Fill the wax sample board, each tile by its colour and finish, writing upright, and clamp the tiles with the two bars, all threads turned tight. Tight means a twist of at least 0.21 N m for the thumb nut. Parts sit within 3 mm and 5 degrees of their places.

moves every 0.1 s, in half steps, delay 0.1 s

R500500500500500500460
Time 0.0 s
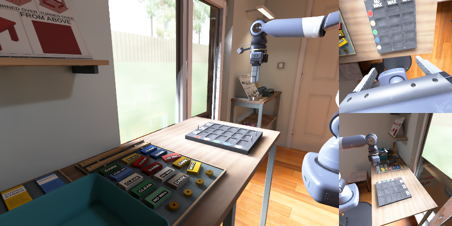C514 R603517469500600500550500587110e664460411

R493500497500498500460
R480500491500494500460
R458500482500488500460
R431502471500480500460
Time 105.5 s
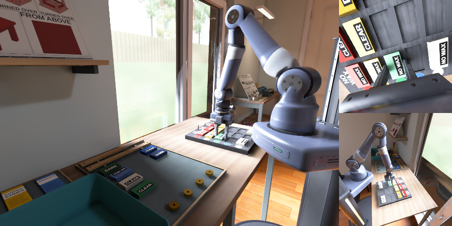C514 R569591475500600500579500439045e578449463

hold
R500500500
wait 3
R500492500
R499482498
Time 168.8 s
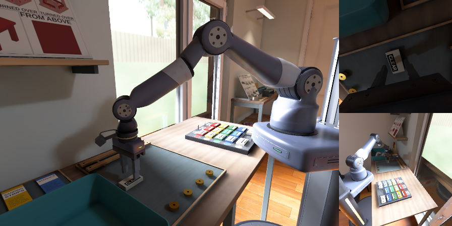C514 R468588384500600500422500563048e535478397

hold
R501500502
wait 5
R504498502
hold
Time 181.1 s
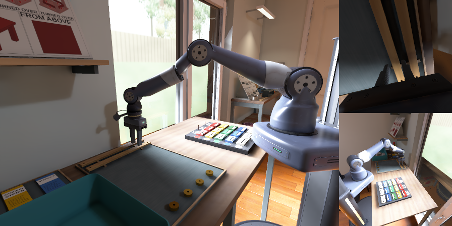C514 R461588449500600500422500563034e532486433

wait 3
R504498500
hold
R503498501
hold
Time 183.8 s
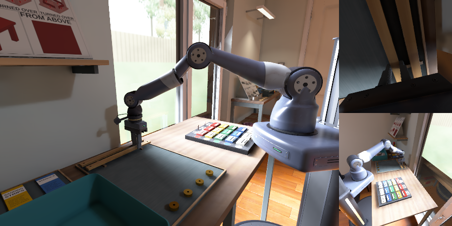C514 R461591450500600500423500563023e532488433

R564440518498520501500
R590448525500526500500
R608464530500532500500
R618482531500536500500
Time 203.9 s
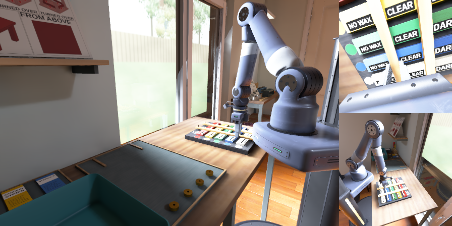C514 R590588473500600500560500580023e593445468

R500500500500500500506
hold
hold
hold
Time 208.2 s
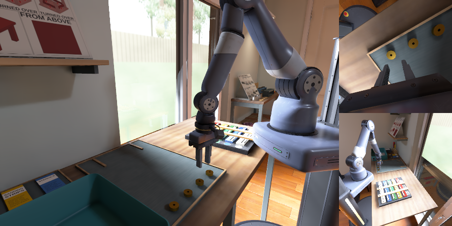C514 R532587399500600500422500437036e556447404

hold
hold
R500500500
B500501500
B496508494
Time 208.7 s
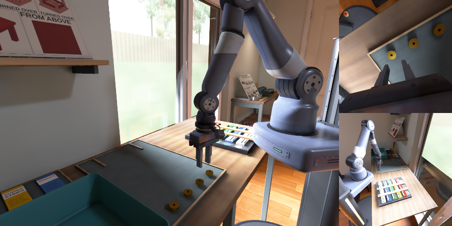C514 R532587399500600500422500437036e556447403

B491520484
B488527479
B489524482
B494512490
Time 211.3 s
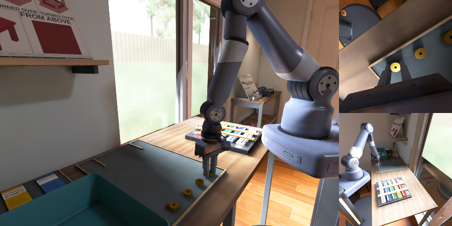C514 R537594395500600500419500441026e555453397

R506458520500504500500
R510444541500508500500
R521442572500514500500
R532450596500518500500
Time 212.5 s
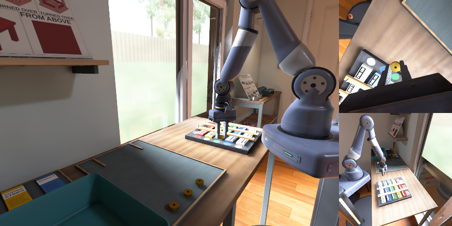C514 R562578447500600499403499475026e581438434

R604500583502526499500
R609500577502524499500
R610500567502524499500
R610500560502524499500
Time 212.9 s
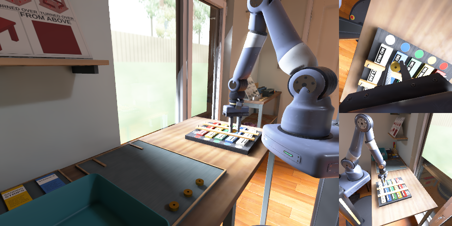C514 R584578465499600499400499493026e596438447

R604500550502522499500
R593502540501518497500
R575502530501514497500
R562500522501512497500
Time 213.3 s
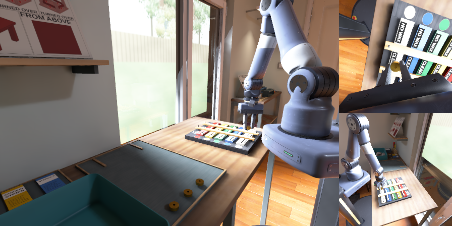C514 R606578476499600500400499510026e612438454

R546502516501508497500
R530504509500506500500
R515506505
R506508501
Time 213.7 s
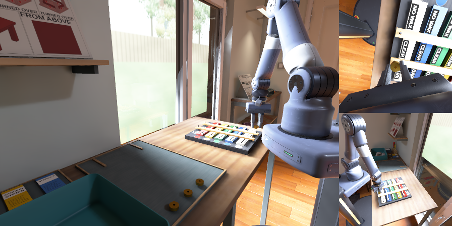C514 R617579480499600500401499517026e619439457

R500510500
R500508500
R500504500
hold
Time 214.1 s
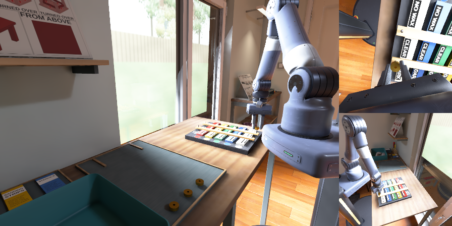C514 R617581480499600500401499517026e619440458

hold
hold
hold
R499500498
hold
hold
R499498498
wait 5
R499502498
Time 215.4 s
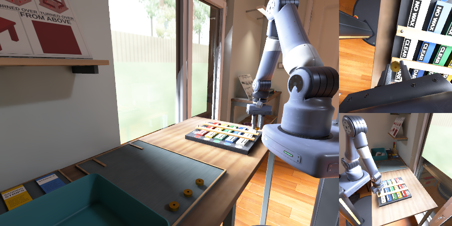C514 R617581480499600500401499517026e619441458

R499506498502500499500
hold
R499504498
R499504498
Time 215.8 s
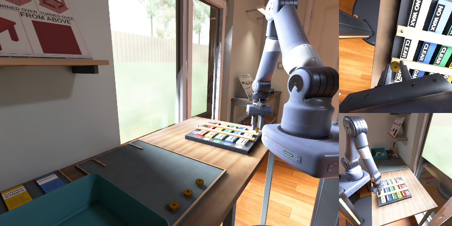C514 R617582480500600500401500517026e619441459

R499504498
R500504500
R500504500
R499504498
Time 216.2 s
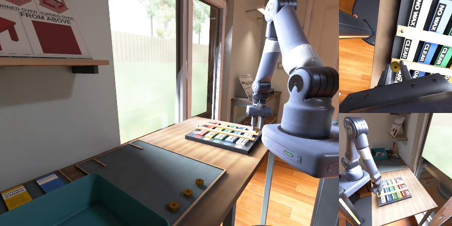C514 R617583480500600500401500517026e619442460

hold
hold
hold
R500502500
R500504500
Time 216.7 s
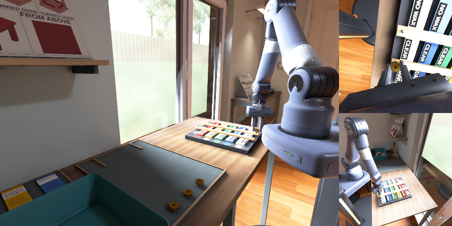C514 R617584480500600501401500517026e619442461

R500506500
R499504498
R499502498
R499502498500508500500
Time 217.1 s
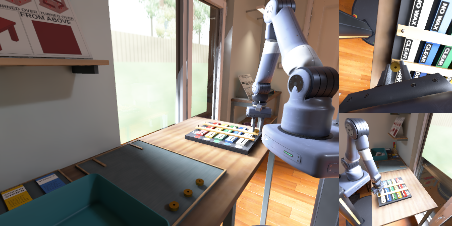C514 R617585480500600500401500517026e619443462

R497502499500546500500
R497502499500590500500
R497502499500610500500
R497502499500614500500
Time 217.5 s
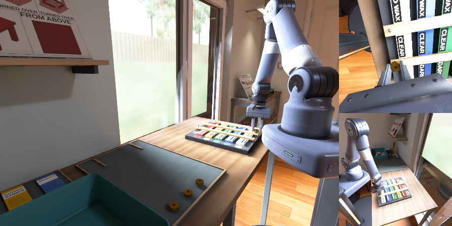C514 R617585480500600500425500566026e618443462

R497502499500616500500
R498502501500616500500
R498500501500616500500
R498500501500614500500
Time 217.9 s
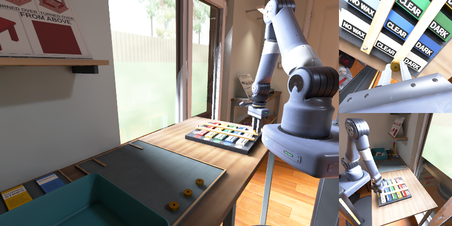C514 R617585480500600500491500600026e618443462

R498500501500616500500
R498500501500616500500
R500500500500614500500
R500500500500616500500
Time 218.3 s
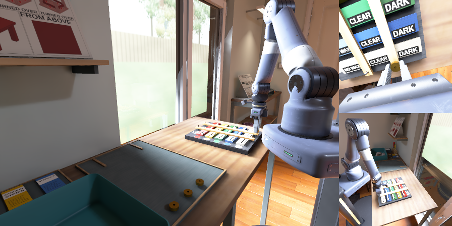C514 R617585480500600500570500572026e618443462

R500500500500616500500
R500500500500612500500
R500500500500612500500
R500500500500614500500
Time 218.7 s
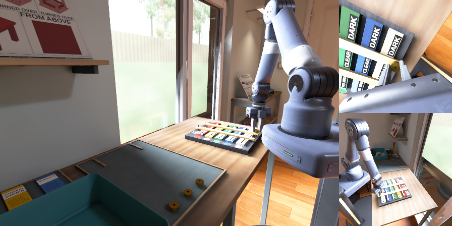C514 R617585481500600500600500494026e619443462

R499500498502614499500
R499500498502612499500
R499500498500614500500
R499500498500612500500
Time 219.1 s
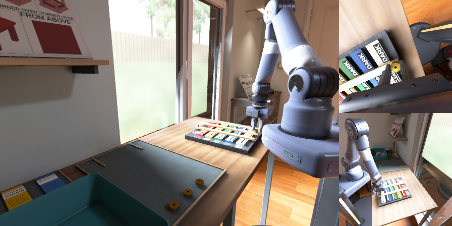C514 R617585480500600500561500420026e619443462

R499500498500614500500
R499500498500616500500
R499500498500616500500
R499500498500616500500
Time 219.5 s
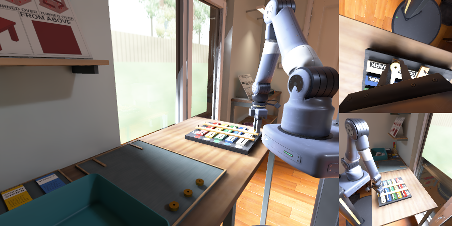C514 R617585480500600500478500402026e619443462

R499500498500612500500
R499500498500610500500
R499500498500592500500
R499500498500566500510
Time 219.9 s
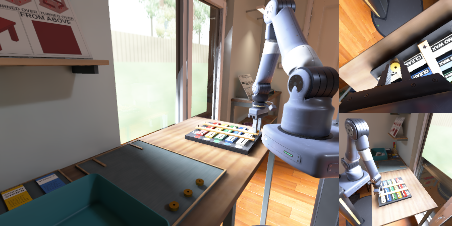C514 R617585480500600500414500450026e619443462

R499500498500534500508
hold
hold
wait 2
R498498501500452500500
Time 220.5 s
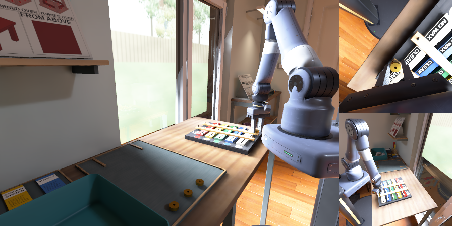C514 R617585480500600500405500470034e619443462

R498498501500404500500
R500498500500386500500
R500500500500382500500
R500500500500384500500
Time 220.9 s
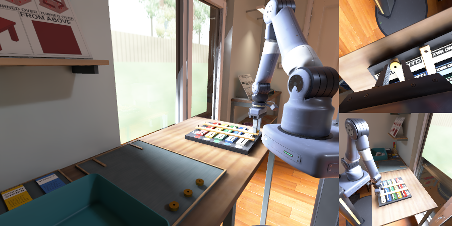C514 R617585480500600500437500423034e619443462

R500500500500386500500
R499500498500384500500
R499500498500386500500
R499498498500386500500
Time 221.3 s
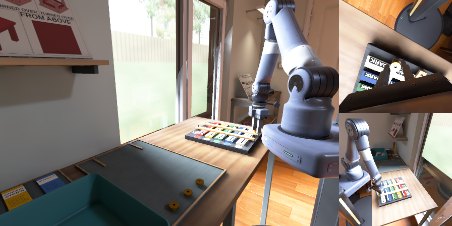C514 R617585480500600500520500402034e619443462

R500498500500382500500
R500500500500384500500
R500500500500386500500
R499500498500382500500
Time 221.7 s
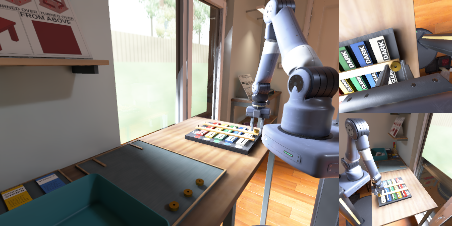C514 R617585480500600500588500452034e618443462

R499500498500382500500
R500500500500386500500
R500498500500384500500
R499498498499384498500
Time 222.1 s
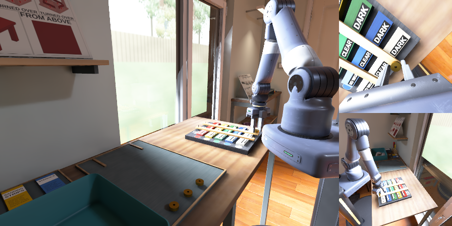C514 R617585480500600501593500537034e619443462

R499500498499386498500
R500500500500384500500
R502500499500382500500
R502500499500384500500
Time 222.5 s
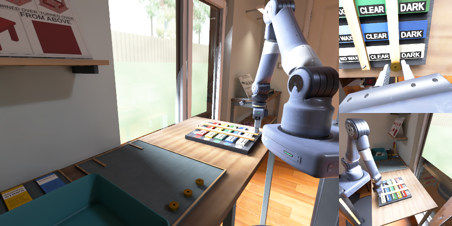C514 R617585480500600500531500595034e619443462

R499500498500384500500
R499498498500386500500
R499498498500388500500
R500500500500408500500
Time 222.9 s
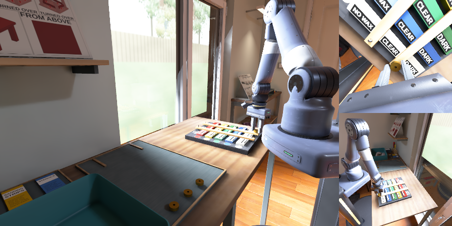C514 R617585480500600500447500585034e619443462

R500500500500436500482
R500500500500466500500
R499500498500488500500
hold
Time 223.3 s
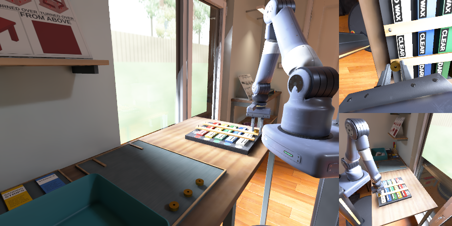C514 R617585480500600500412500547026e619443462

hold
hold
R499500498500550500500
R499500498500598500500
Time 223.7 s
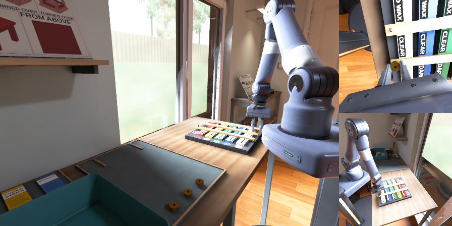C514 R617585480500600500413500550025e619443462

R499500498500616500500
R499500498500618500500
R499500498500616500500
R499500498500616500500
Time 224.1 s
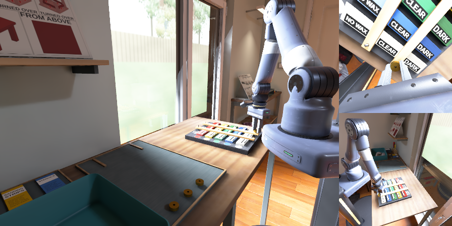C514 R617585480500600500482500598025e619443462

R499500498500616500500
R499500498500616500500
R499500498500616500500
R499500498500616500500
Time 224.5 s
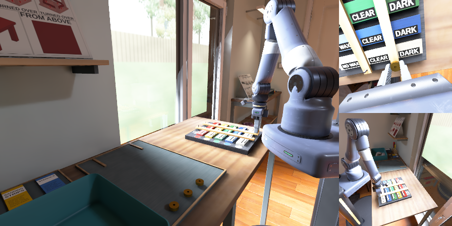C514 R617585480500600500564500577025e619443462

R499500498500618500500
R499500498500618500500
R499500498500616500500
R499500498500618500500
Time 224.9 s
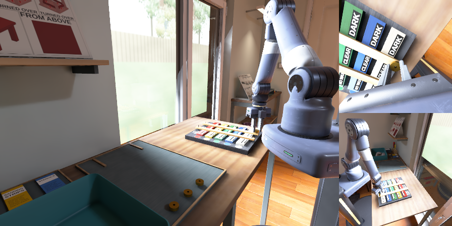C514 R617585480500600500600500499025e619443462

R499500498500614500500
R499500498500616500500
R499500498500616500500
R499500498500616500500
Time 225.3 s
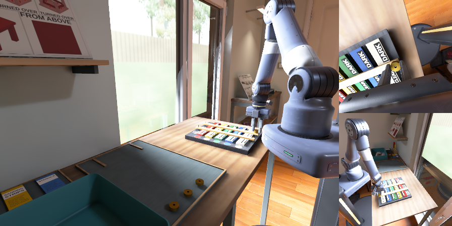C514 R617585480500600500563500423025e619443462

R499500498500616500500
R499500498500616500500
R499500498500616500500
R499500498500618500500
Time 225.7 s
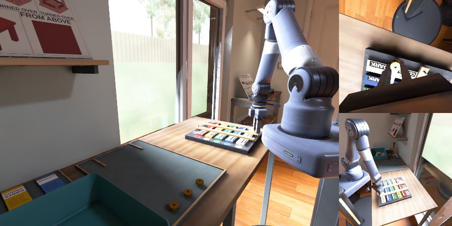C514 R617585480500600500481500402025e619443462

R499500498500616500500
R499500498500614500500
R499500498500594500500
R499500498500566500510
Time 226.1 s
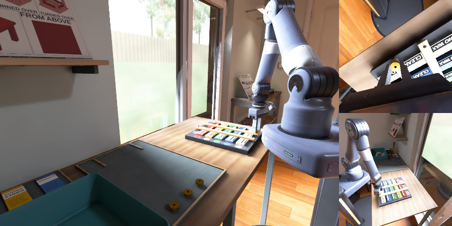C514 R617585480500600500414500449025e619444462

R499500498500536500508
hold
hold
R500500500500500500500
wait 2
R500498500500452500500
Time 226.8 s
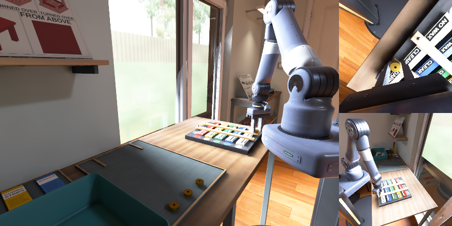C514 R617585480500600500405500470033e619444462

R500498500500402500500
R500498500500386500500
R500500500500382500500
R499500498500384500500
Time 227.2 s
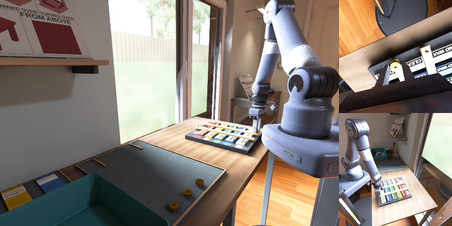C514 R617585480500600500436500423033e619444462

R499500498500384500500
R500500500500382500500
R500500500500386500500
R499498498500386500500
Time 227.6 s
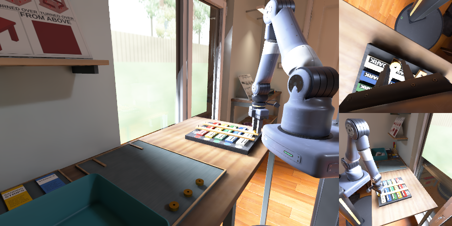C514 R617585480500600500520500402033e619444462

R499498498500384500500
R500500500500384500500
R500500500500382500500
R500500500500384500500
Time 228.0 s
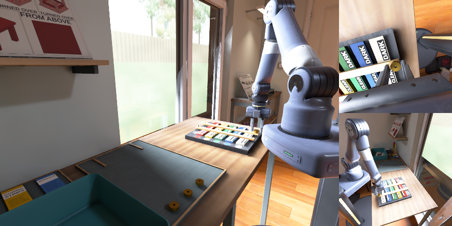C514 R617585480500600500588500452033e619443462

R499500498500386500500
R499500498499384498500
R499500498499382498500
R500500500500384500500
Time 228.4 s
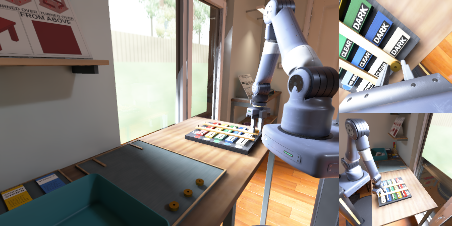C514 R617585480500600500593500537033e619444462

R500498500500384500500
R500498500500382500500
R499500498500384500500
R501500497500386500500
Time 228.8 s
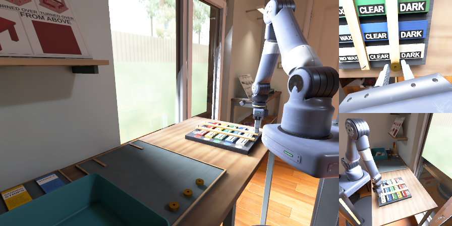C514 R617585480500600500530500595033e619443462

R499500498500386500500
R500500500500384500500
R500500500500390500500
R500498500500408500500
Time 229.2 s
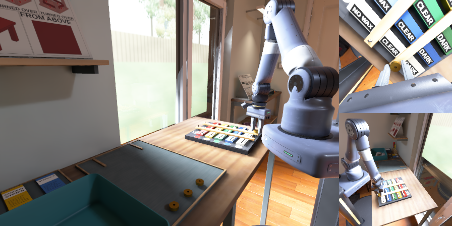C514 R617585480500600500446500584033e619444462

R499498498500434500482
R499500498500466500500
R500500500500488500500
hold
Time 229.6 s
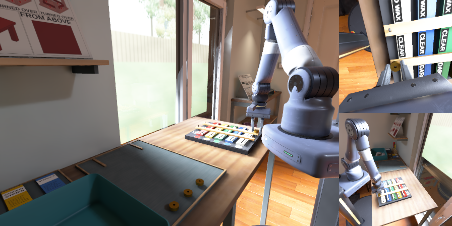C514 R617585480500600500412500547026e619444462

hold
hold
R500500500500550500500
R500500500502598499500
R500500500502618499500
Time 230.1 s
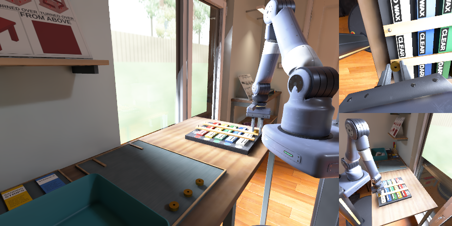C514 R617585480500600500418500558025e619444462

R500500500500618500500
R500500500500618500500
R500500500500618500500
R500500500500614500500
